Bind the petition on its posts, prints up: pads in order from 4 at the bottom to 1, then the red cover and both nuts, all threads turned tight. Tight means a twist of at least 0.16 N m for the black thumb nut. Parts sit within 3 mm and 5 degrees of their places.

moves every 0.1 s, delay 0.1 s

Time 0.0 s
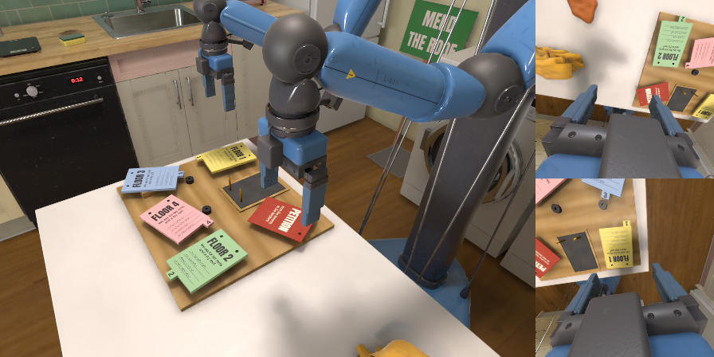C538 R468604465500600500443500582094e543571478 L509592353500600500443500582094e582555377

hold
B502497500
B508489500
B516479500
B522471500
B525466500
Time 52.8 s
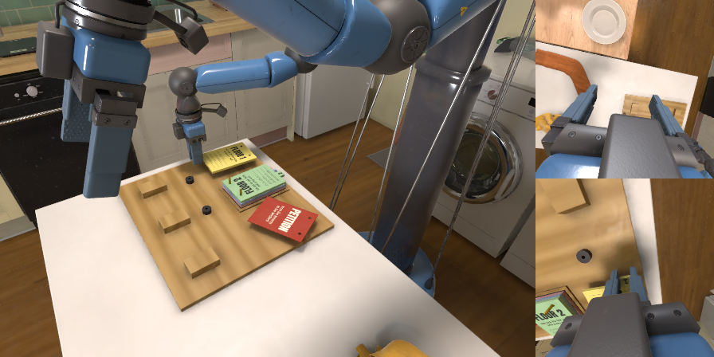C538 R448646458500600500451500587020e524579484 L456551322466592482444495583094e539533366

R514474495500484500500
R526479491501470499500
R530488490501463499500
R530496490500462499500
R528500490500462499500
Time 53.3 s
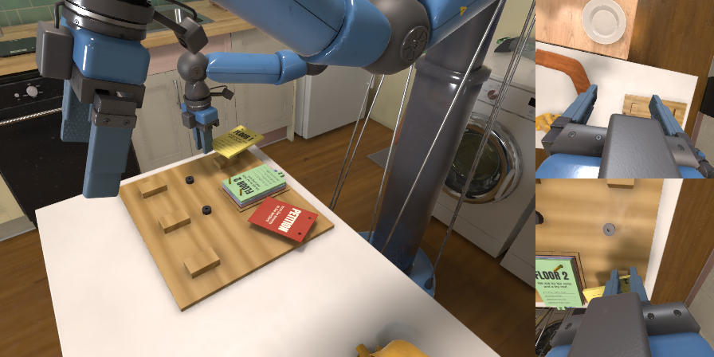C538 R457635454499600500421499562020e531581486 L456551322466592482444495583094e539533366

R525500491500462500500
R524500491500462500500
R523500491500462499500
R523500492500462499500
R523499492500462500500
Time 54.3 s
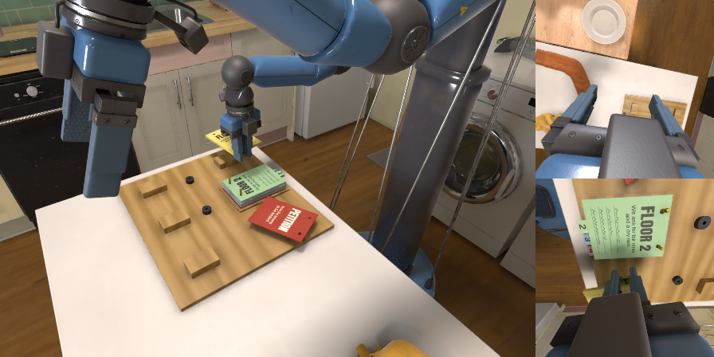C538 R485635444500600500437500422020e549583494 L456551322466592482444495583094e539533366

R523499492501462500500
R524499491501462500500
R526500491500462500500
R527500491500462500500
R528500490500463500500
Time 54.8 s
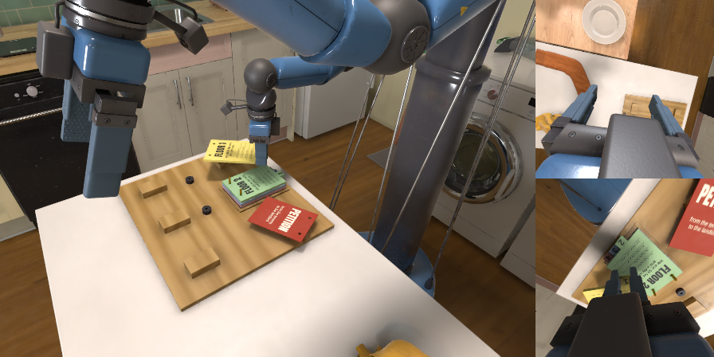C538 R498635440500600500499500400020e553583498 L456551322466592482444495583094e539533366

R528500490500467499500
R527502491500473499500
R519505493500482500500
R511506496500490500500
R505505499
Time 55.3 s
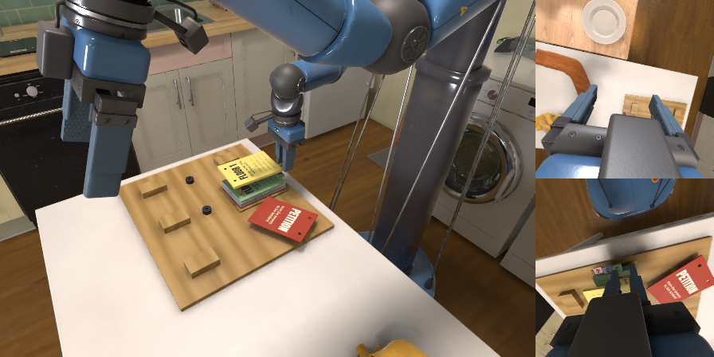C538 R512636435500600501553501415020e554582502 L456551322466592482444495583094e539533366

R501502500499499500500
R500500500
hold
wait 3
R500500500
R501501501
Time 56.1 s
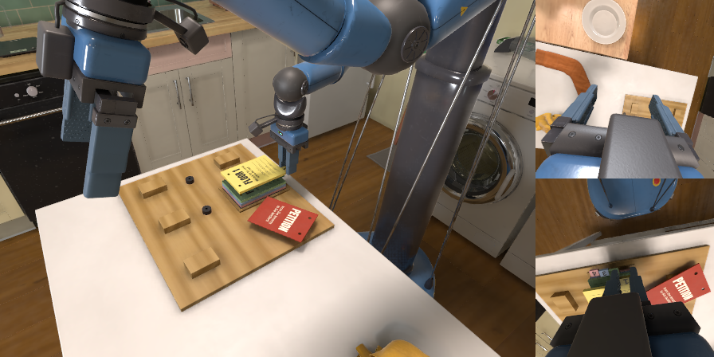C538 R513637435500600500556500417020e555582503 L456551322466592482444495583094e539533366

R501503501
R501504500
R500504500
R500504500
R500504500
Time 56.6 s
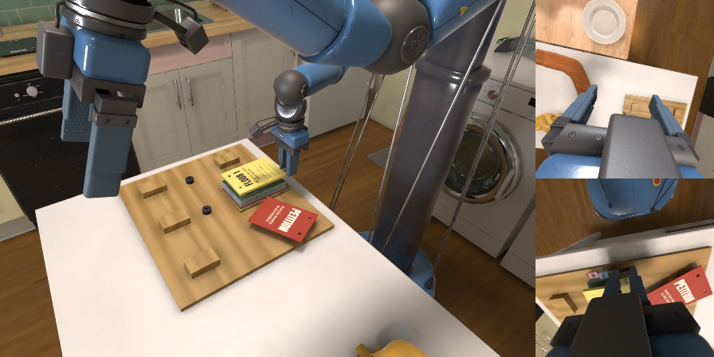C538 R513639435500600500556500417020e555582503 L456551322466592482444495583094e539533366

R500503500500500501500
R500503500
R500503501
hold
hold
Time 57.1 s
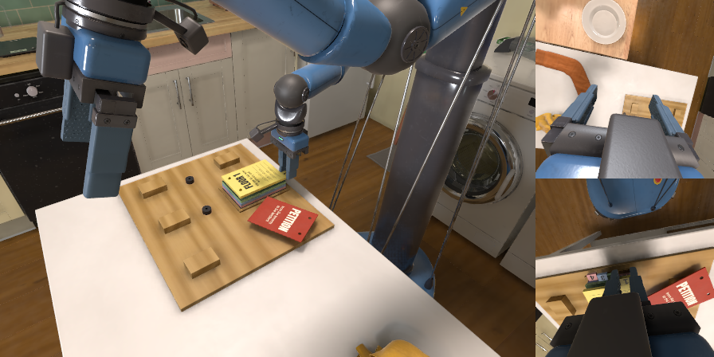C538 R513641435499600500556500417020e555582504 L456551322466592482444495583094e539533366

hold
hold
R500502500
R500504500
hold
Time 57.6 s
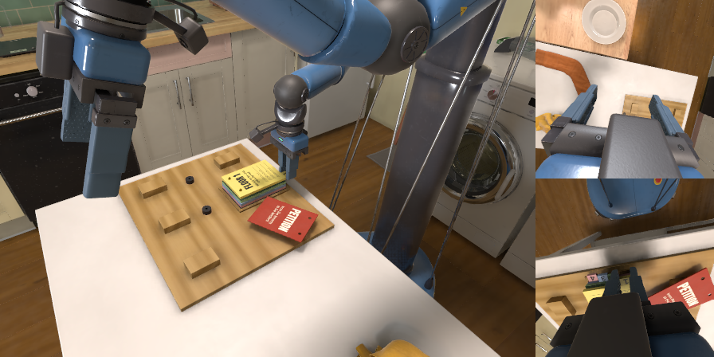C538 R513642435500600500556500417020e555582503 L456551322466592482444495583094e539533366

hold
hold
R501500500500500500517
hold
hold
hold
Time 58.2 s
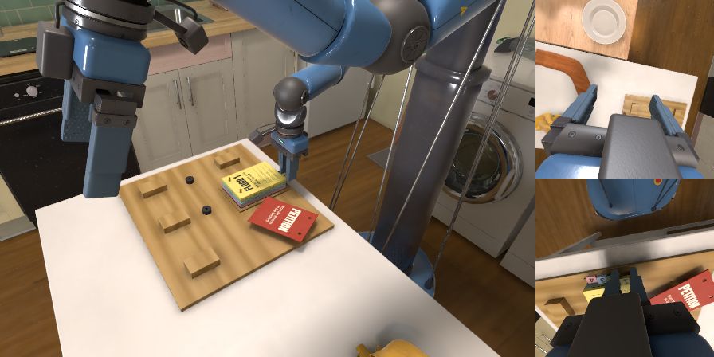C538 R513643435500600500556500417020e555582503 L456551322466592482444495583094e539533366

hold
hold
hold
hold
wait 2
R498486501499501501500 L505507507500499500500
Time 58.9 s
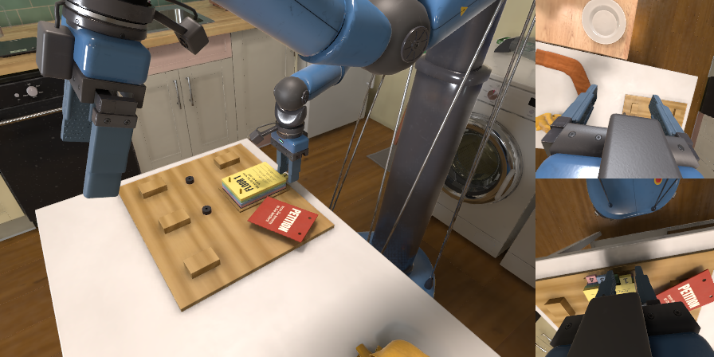C538 R513643435500600500556500417037e555582503 L456551322466592482444495583094e539533366

R493471503497502503500 L511517516500498499500
R481460509491504509500 L518528525501497498500
R469454516485506515500 L524535532502496497500
R466454519484506517500 L527540536502494496500
R470460517487505515500 L527541538502494495500
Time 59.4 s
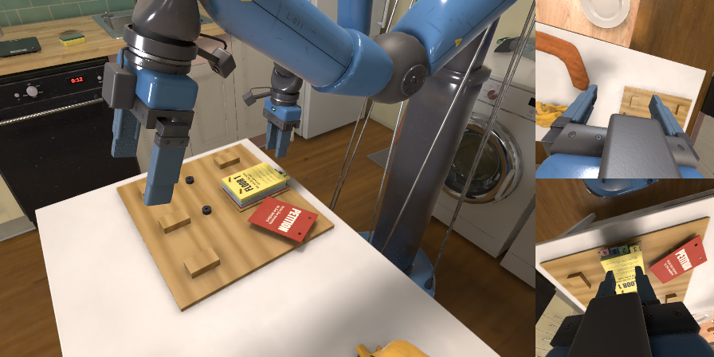C538 R503624440484597484551494414037e561581509 L464565334470594482439496579094e545546373

R477470513492504510500 L527542538503493494500
R485481508496502505500 L526542536504493494500
R492492503 L526543535504493495500
R497498501 L527543537505492495500
L527542538505492494500
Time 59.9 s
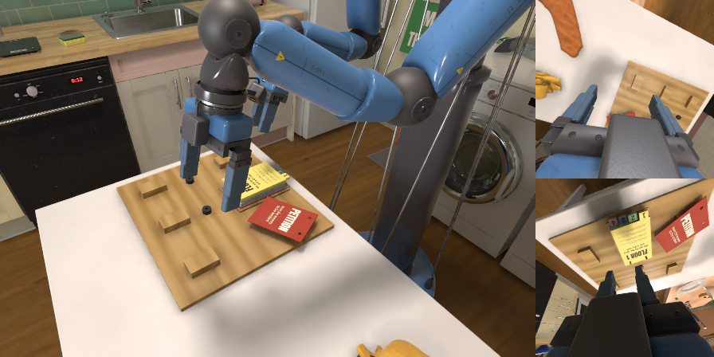C538 R494612445471592474548491413037e569579511 L479589355482597485428497570094e558564387

L527541538505492494500
L527541538505492495500
L527541538505492496500
L526541537505493496500
L526542537504494496500
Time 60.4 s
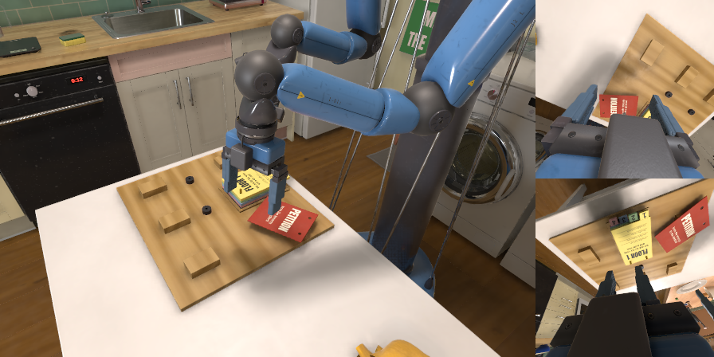C538 R494612445471592474548491413037e569579511 L494612377493599492418499557094e573574397

L527542537504494496500
L526540536504494497500
L522536531504495498500
L516531524503497498500
L509524514
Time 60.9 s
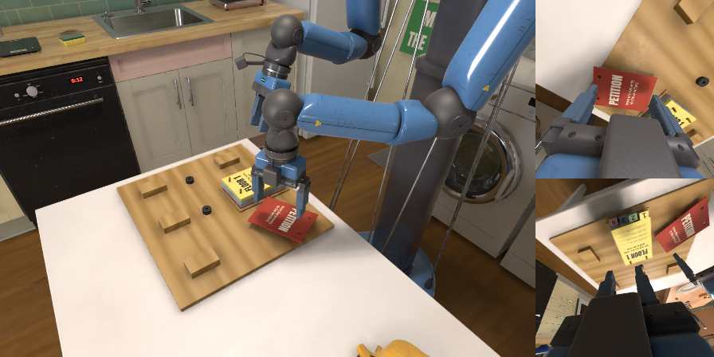C538 R494612445471592474548491413037e569579511 L507634396499600498412500548094e587580403

L503517505
L500509500
L500503500
L500500500500499500500
hold
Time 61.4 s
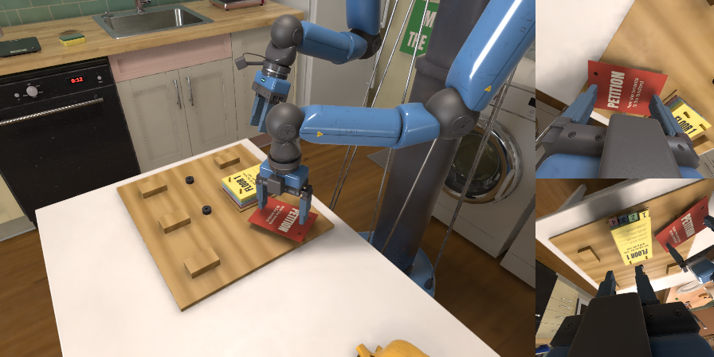C538 R494612445471592474548491413037e569579511 L509641398500600499412500548094e589580404

hold
L500500500
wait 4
L501500499
hold
hold
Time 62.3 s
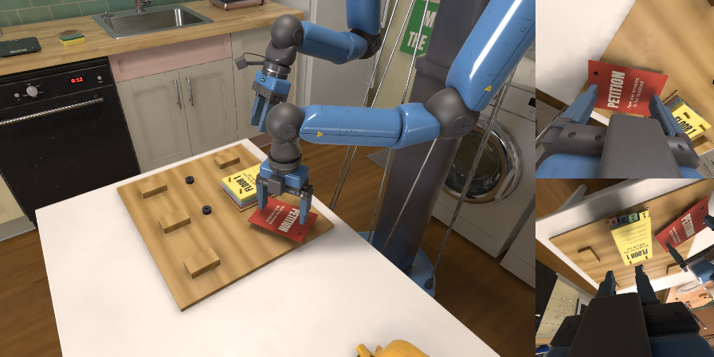C538 R494612445471592474548491413037e569579511 L509641398500600499412500547094e589580404

hold
L500503500501501500500
L500507501
L501508501
L501507500
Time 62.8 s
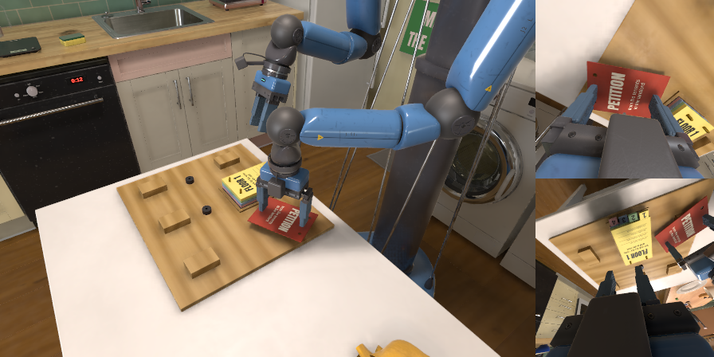C538 R494612445471592474548491413037e569579511 L509643398500600500412500548094e589580404

L500506500
L500504500
L500503500
hold
hold
L500503500500508500500
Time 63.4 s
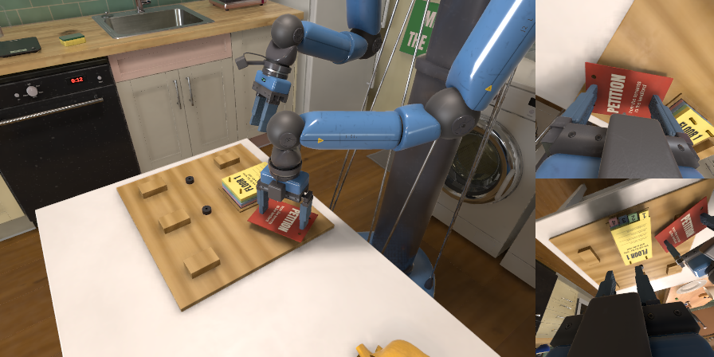C538 R494612445471592474548491413037e569579511 L509645398500600500412500548094e589580404

L500503500500518500500
L500503500500528500500
L500503500500535500500
L501503500500539500500
L501503500500540500500
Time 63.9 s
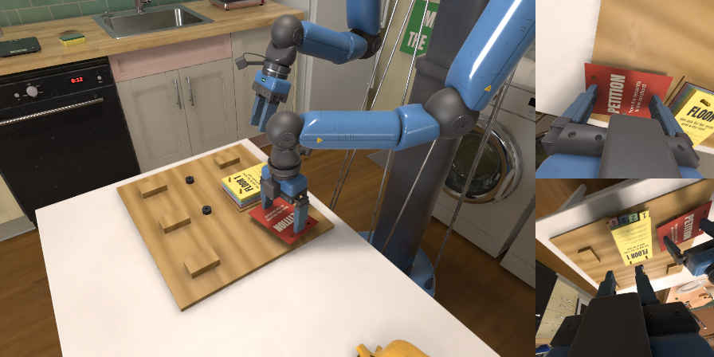C538 R494612445471592474548491413037e569579511 L509645398500600500437500578094e588580404

L501503500500540500500
L500503500500540500500
L501503500500539500500
L501503500500539500500
L501503499500540500500
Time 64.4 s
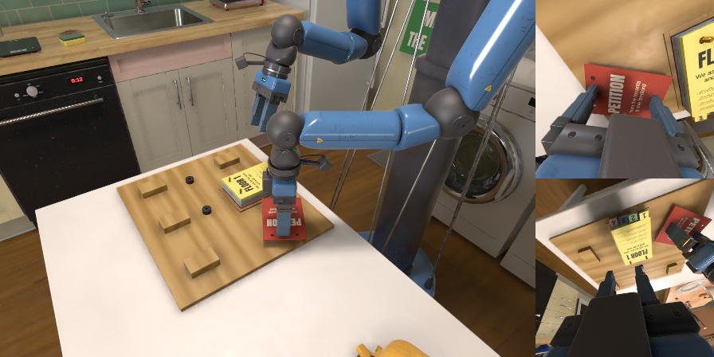C538 R494612445471592474548491413037e569579511 L509645398500600500507500600094e589580404

L501503499500539500500
L501503500500536500500
L500503500500532500500
L500503500499524500500
L501503500499516500500
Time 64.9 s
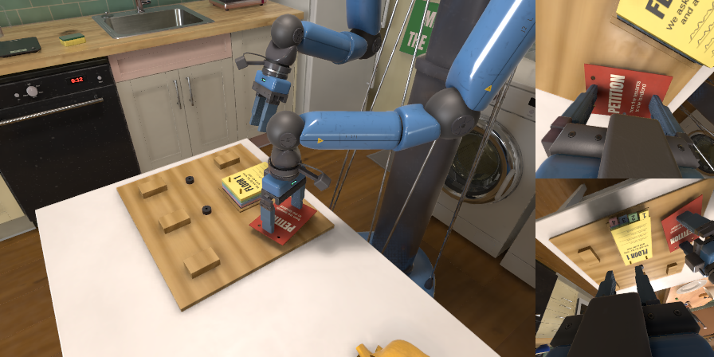C538 R494612445471592474548491413037e569579511 L509645398500600500570500572094e589580404

L501502499500509500500
L501499499
L501492499
L500484500
L500480500
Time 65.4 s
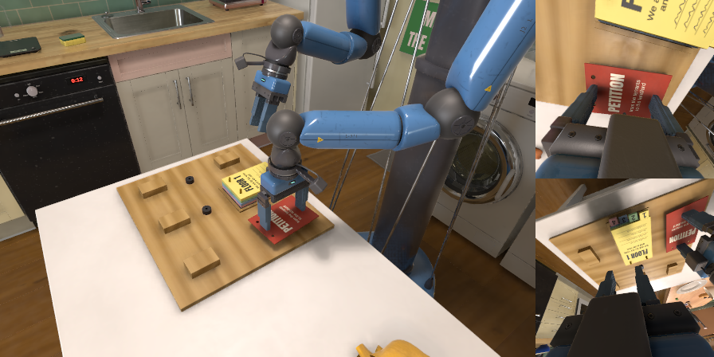C538 R494612445471592474548491413037e569579511 L509644398500600500580500560094e589580404

L500480500
L500487500
L500495500
hold
hold
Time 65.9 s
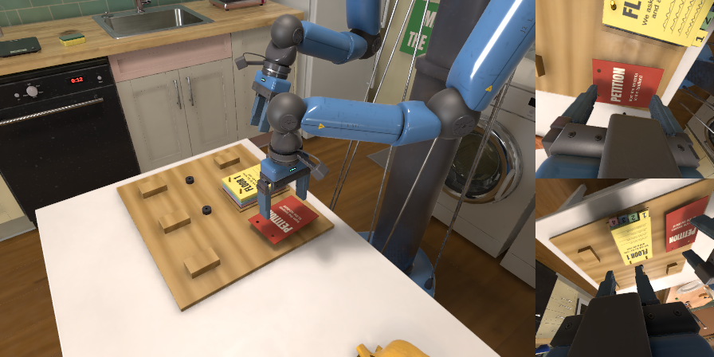C538 R494612445471592474548491413037e569579511 L509636398500600500580500560094e589580404

hold
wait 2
L509498500504492495471
L518497499508481490500
L523496500514471487500
L525494501520463486500
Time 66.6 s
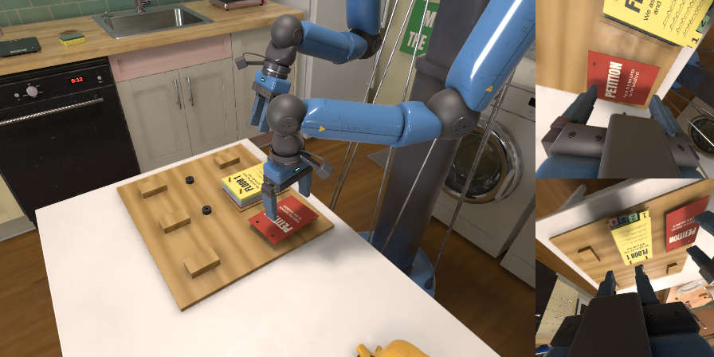C538 R494612445471592474548491413037e569579511 L513635398507600507570491571094e589580403

L524493502525459487500
L520493503527458491500
L517493503528458496500
L514492502529458500500
L512491501529458505500
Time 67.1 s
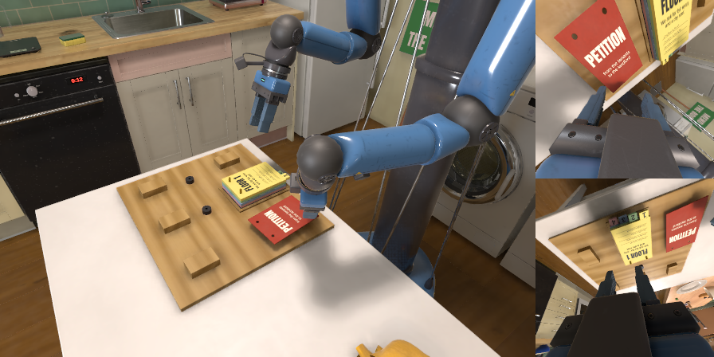C538 R494612445471592474548491413037e569579511 L525632399499582557500443582065e598582399

L512491499527458510500
L512494496525458514500
L511500494522459517500
L505511495516465517500
R500500500 L499520496510473514500
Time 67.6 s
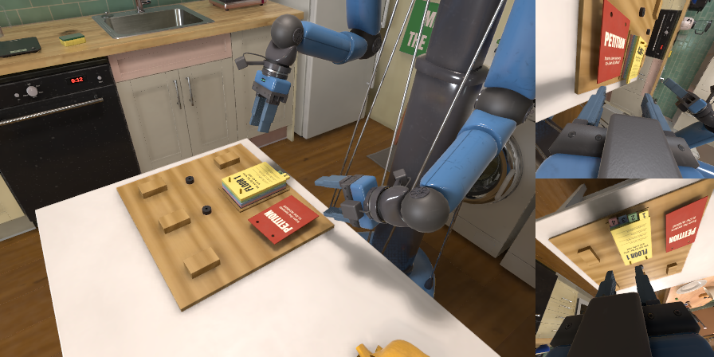C538 R494612445471592474548491413037e569579511 L532628397433540563471408527065e622581418

L496522498505485508500
L495519501
L496511501
L499504501
hold
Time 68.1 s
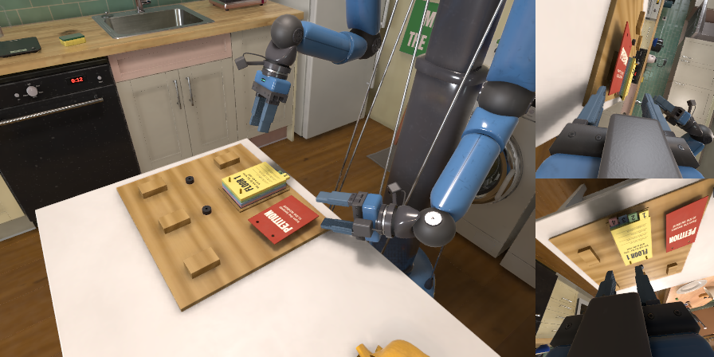C538 R494612445471592474548491413037e569579511 L530638397414524546479403511065e624580421

hold
hold
hold
hold
L495502503
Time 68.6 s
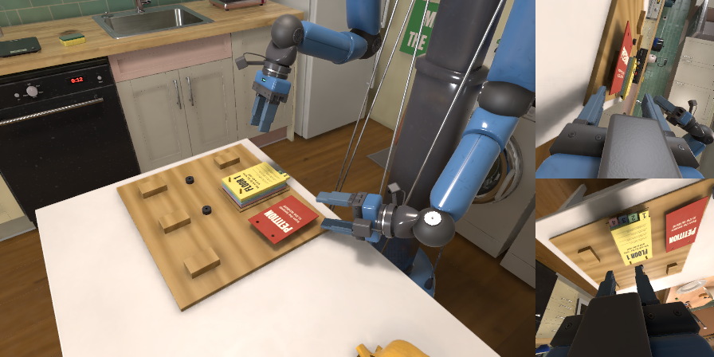C538 R494612445471592474548491413037e569579511 L530638397415524546479403512065e624580421

L490503506
L488503507
L488503507
L490502505
L492501504
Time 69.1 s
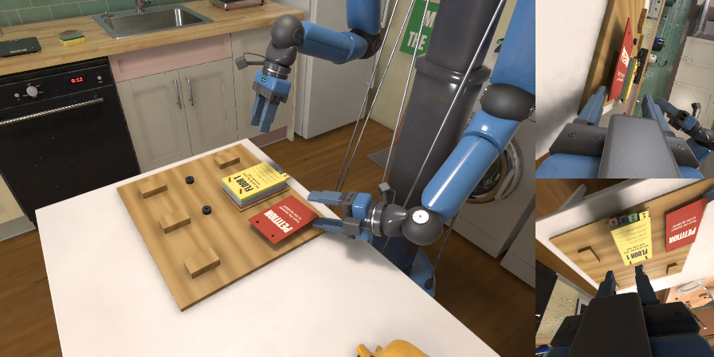C538 R494612445471592474548491413037e569579511 L525639400415524546479403512065e624581418

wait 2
L500499500
hold
L500500500500500500460
L500500500500500500460
L500500500500500500460
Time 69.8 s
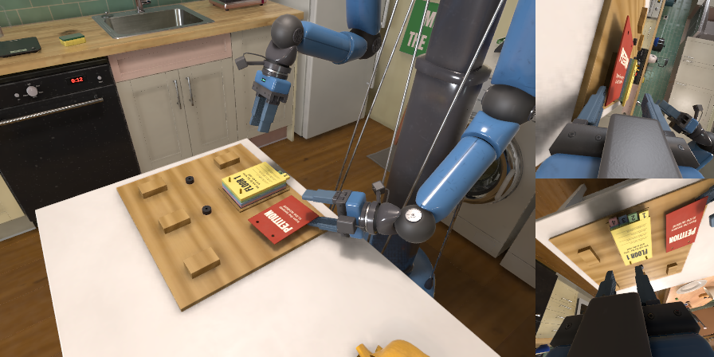C538 R494612445471592474548491413037e569579511 L523640401415524546479403512065e624581417

hold
L500500500500500500460
L500499500500500500460
L500499500500500500471
hold
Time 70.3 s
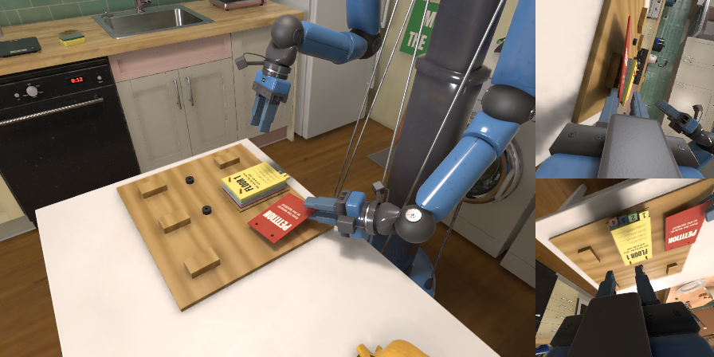C538 R494612445471592474548491413037e569579511 L523639401415524546479403512025e624581417

hold
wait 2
L500500500
hold
hold
L500488500501500500500
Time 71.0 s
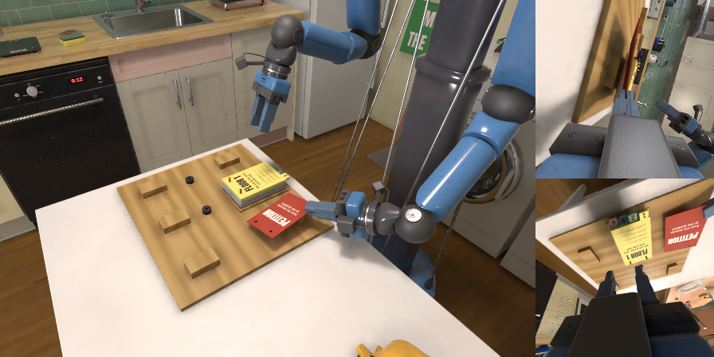C538 R494612445471592474548491413037e569579511 L523640401415524546479403512002e624581417

L499477503502501501500
L491475517504502503500
L481479532507503505500
L475490543509504506500
L473500548509504506500
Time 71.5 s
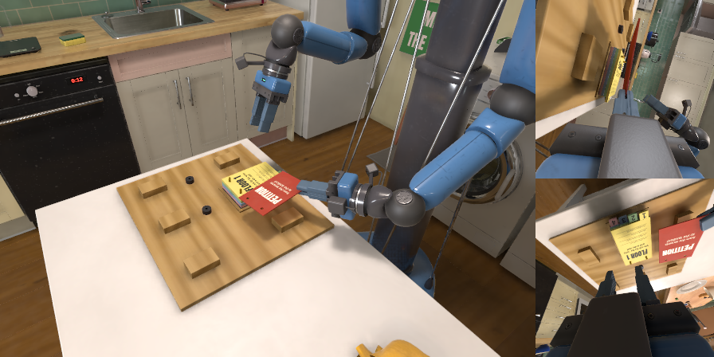C538 R494612445471592474548491413037e569579511 L517629411415516551484401504002e628581416

L476505544508504504500
L480507536506503502500
L486508524503502502500
L493509513501501501500
L498506505
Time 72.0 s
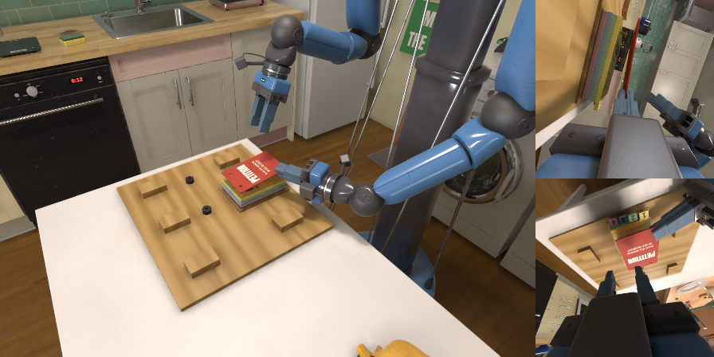C538 R494612445471592474548491413037e569579511 L506633430418505556490401494002e619583406

L500503501
L500501500
hold
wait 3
L500500501
L500501501
